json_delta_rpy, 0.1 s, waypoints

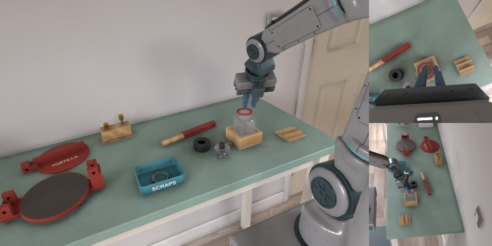R 426 -13 142, 41 -13 -90, -31 -95 0, 18. Camera -192 439 494, 83 -30 -48, -38 -92 -8

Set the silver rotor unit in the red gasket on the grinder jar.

{"arm": {"position": {"x": -14.9, "y": 68.2, "z": -1.1}, "rotation": {"roll": 0.0, "pitch": 0.0, "yaw": 6.0}}}
